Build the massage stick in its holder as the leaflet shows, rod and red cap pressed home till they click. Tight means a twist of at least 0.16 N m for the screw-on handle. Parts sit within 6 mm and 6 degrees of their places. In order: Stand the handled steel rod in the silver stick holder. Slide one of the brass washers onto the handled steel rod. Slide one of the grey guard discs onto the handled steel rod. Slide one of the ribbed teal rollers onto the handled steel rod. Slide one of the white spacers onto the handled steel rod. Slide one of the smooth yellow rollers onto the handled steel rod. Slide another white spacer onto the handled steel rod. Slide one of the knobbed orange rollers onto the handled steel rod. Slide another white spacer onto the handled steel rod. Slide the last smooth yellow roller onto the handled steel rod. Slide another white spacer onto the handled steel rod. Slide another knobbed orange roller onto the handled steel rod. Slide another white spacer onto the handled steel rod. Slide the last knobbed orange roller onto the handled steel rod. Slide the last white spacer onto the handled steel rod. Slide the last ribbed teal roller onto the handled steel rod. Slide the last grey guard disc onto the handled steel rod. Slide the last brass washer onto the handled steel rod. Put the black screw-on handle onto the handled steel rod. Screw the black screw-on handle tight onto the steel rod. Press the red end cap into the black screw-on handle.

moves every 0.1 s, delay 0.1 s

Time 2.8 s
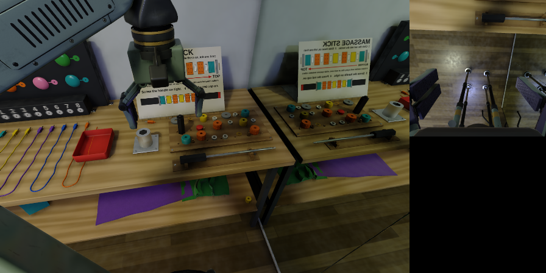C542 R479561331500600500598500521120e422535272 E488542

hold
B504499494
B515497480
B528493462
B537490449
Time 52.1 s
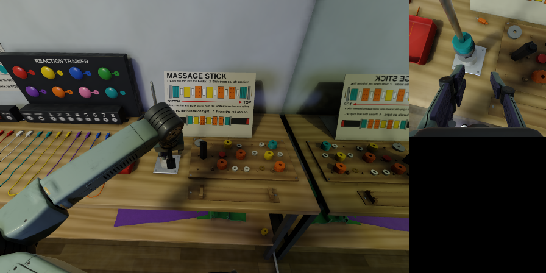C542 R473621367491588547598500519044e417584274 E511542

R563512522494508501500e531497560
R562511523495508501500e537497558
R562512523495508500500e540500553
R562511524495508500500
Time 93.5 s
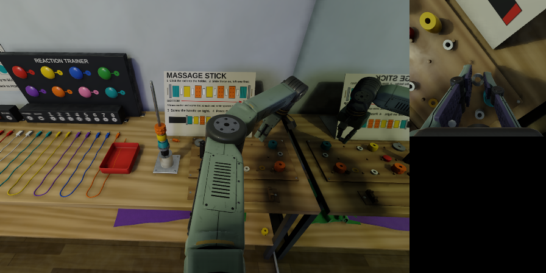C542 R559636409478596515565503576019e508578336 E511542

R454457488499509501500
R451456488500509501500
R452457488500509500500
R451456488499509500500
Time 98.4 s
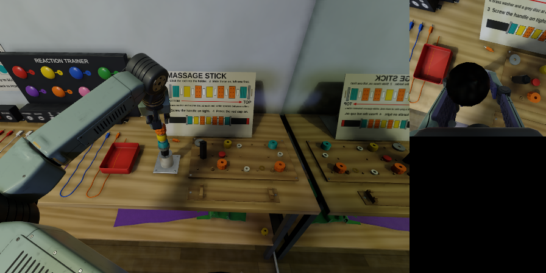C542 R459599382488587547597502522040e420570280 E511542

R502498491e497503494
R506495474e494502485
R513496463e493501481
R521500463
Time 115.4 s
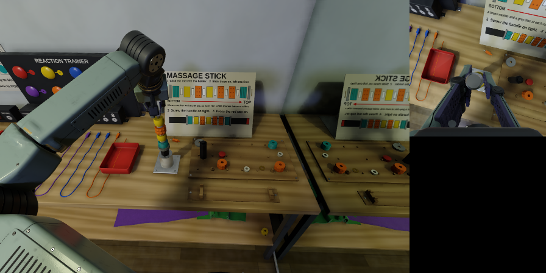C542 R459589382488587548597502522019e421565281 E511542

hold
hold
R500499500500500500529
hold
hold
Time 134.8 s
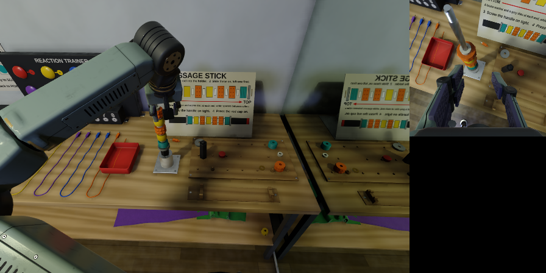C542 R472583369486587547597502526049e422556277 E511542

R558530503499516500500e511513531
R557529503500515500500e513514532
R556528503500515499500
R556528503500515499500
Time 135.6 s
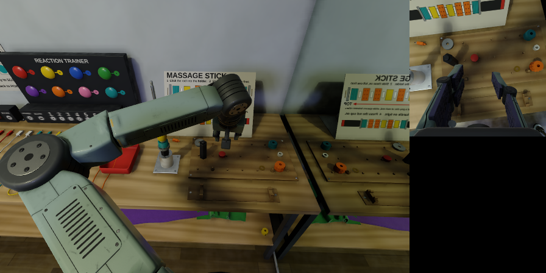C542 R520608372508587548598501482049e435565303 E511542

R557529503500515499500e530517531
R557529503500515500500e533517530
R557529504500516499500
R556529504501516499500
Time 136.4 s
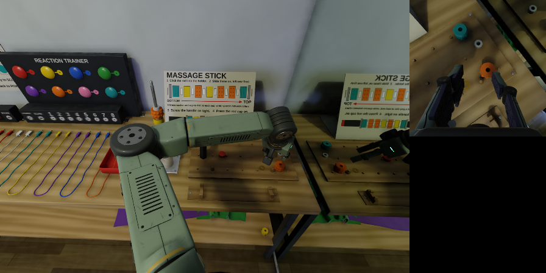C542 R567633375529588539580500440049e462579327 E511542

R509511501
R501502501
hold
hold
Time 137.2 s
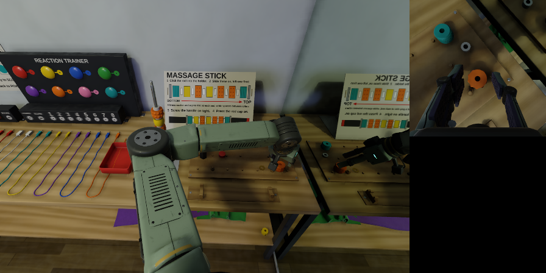C542 R573641376531587538578500437049e467583329 E511542

R500515500e502509500
R500512500e502507500
R500508500e502505500
R500504500
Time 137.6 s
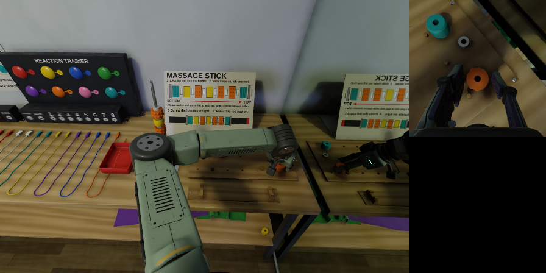C542 R573647375531587538578500437049e467587329 E511542

hold
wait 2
R500500500500500500484
hold
hold
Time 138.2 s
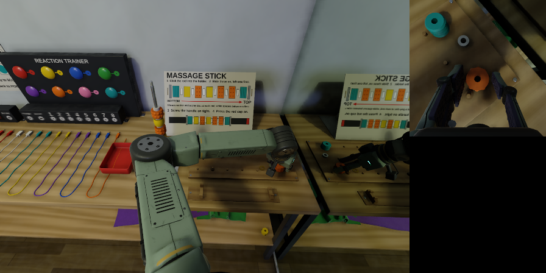C542 R573648375531587538578500437048e467588329 E511542

hold
hold
hold
R498490500
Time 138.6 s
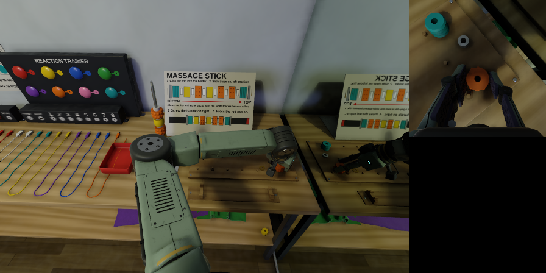C542 R573648375531587538578500437039e467588329 E511542

R496474500
R487460501500497500500
R473453502500493500500
R460453503500490500500e473476486
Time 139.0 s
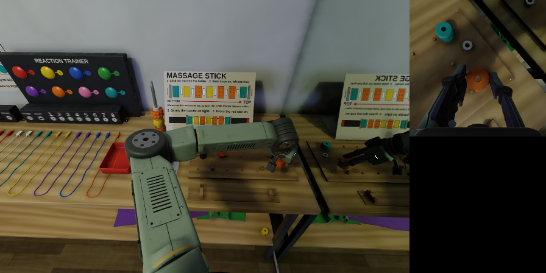C542 R571639376530587538579500438039e465582328 E511542

R452455504500488501500e469478482
R450458504500488501500e470479480
R448457504500487500500
R447457504499487500500
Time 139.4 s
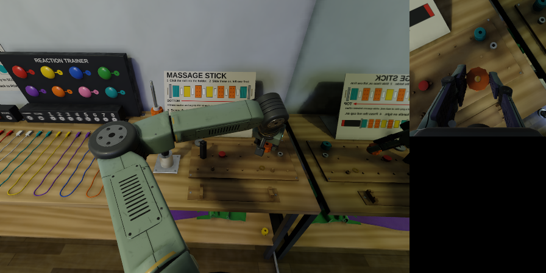C542 R552619377524587543588500452039e452572320 E511542

R447458504499487500500
R448458504500487501500
R449458504500488501500
R447457504500487500500
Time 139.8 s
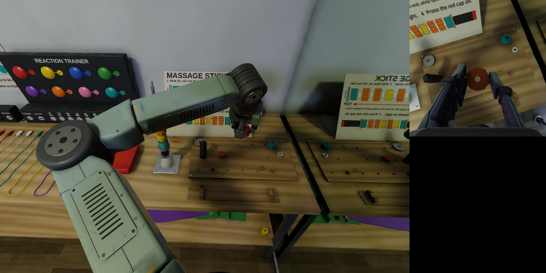C542 R530601378515587547595500469039e441563309 E511542

R447457504499487500500e484484476
R449459504499487500500e488485479
R448458505500487501500e490483479
R447457504500487501500
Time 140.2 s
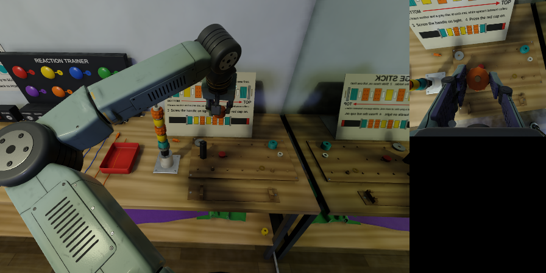C542 R508583379507587548599499487039e434556299 E511542

R447456504500487501500
R449459504500487500500
R450460504500486500500
R451465503500487501500
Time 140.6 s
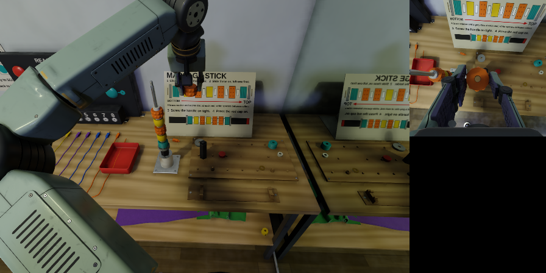C542 R485564381497587548600500507039e431548290 E511542

R454474503501491501500
R458484503501495501500
R465491503500497500500
R477496502500497500500
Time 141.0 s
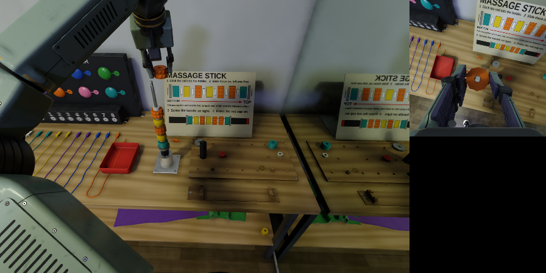C542 R465552382490587548598500520039e430543285 E511542

R490499501
hold
hold
hold
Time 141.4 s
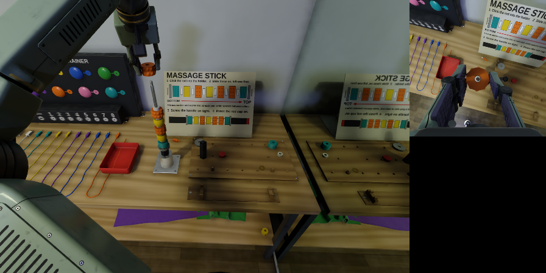C542 R459551382489587548597500523039e429543284 E511542

R501508500
R501517500
R500520500
R500519500
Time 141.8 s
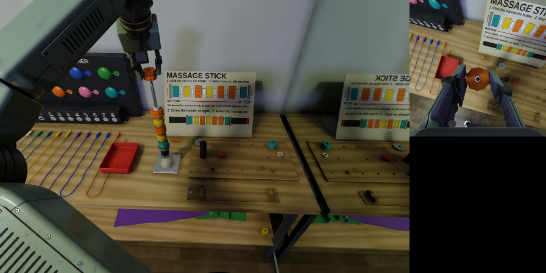C542 R459556382489587548597500523039e428545283 E511542

R500522500
R500528500
R500536500
R500537500
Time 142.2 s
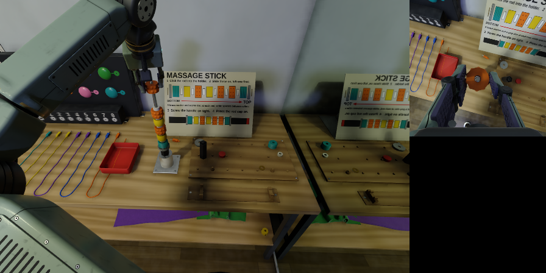C542 R459567382489587548597500523039e426550282 E511542

R500531500
R500521500
R500511499
hold
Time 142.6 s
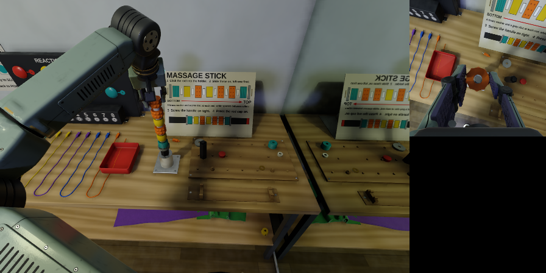C542 R459578382489587548597500523039e423556280 E511542

hold
hold
R500500501500501500510
R500500500500501500508
R500500500500500500500e500503502
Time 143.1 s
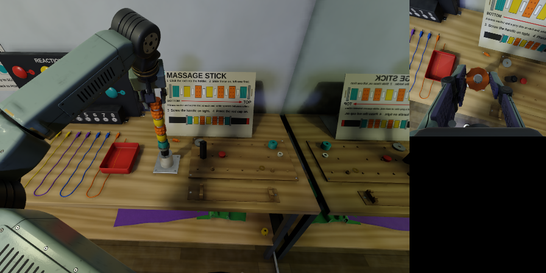C542 R459579382490587548598500522041e422557280 E511542

hold
R503499491
R506496474
R511495459
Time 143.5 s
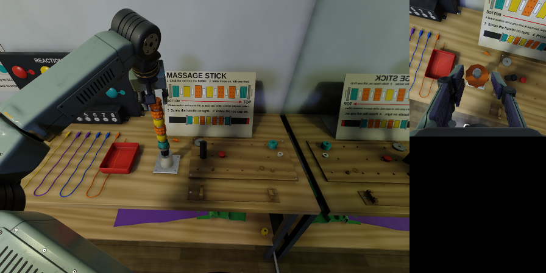C542 R460579379489587548598500522047e422558279 E511542

R516498453
R526507462499501500500
R538520479497504500500
R546529496496505500500
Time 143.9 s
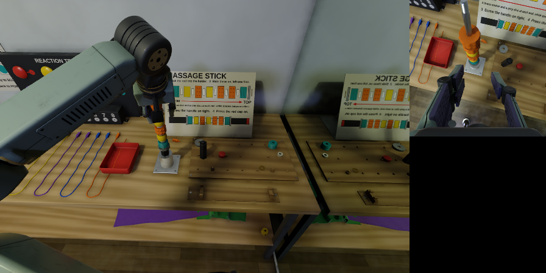C542 R469580363490587548598500521047e419557270 E511542

R552534505495505500500
R555532510496505500500
R557526514496506500500e524501548
R559522517496506500500e530502552
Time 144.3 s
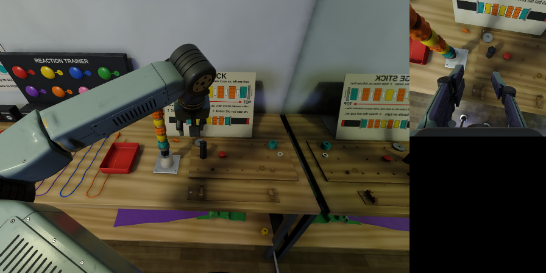C542 R491593365493590543599502513047e424557283 E511542

R559520519496506500500
R559519519497506500500
R558519519497505500500
R560519520497505500500
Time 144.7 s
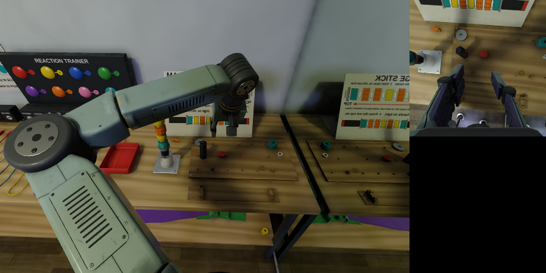C542 R517602374495592538600503505047e438557305 E511542

R558519520497505500500
R558518519497506500500
R559518519497506499500
R558519519497506499500
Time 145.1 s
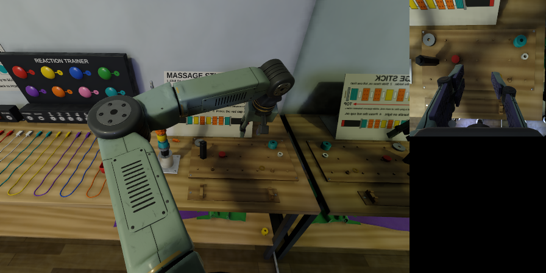C542 R542610382497594533600504497047e459559322 E511542

R559519520497505500500
R559519520497506500500e558516520
R558521519497506500500
R548528517498505500500
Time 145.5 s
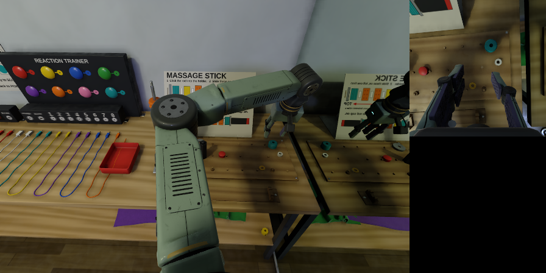C542 R567618391500596528599504488047e483564333 E511542

R534537512499503500500
R519544507
R508546504
R501534502
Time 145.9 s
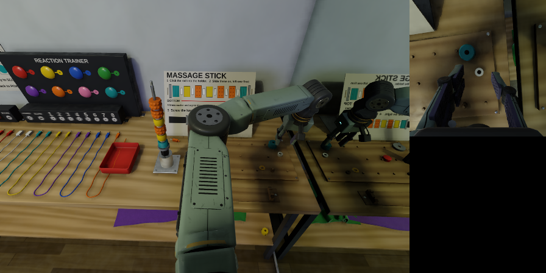C542 R580635395500597525599504485047e501572336 E511542

R498516501
hold
R499500500
hold
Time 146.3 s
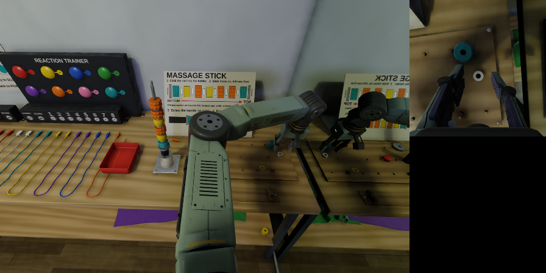C542 R580641395500597526599504485047e501577337 E511542

R500504500500500500483
R500511500
R500516500
R500516500
